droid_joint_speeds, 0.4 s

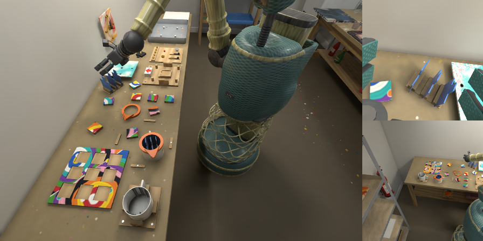R joints 168 7 -1 119 96 44 113, 710 -421 198, 47 -64 -61, -81 -59 0, 112. Torso joints 398. Base. Camera 902 419 682, -41 -50 -76, -78 62 1

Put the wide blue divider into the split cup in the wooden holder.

[-0.05, 0.11, -0.17, -0.14, 0.35, 0.29, -0.07, 0.00, 0.000, 0.000, 0.000, 0.000]
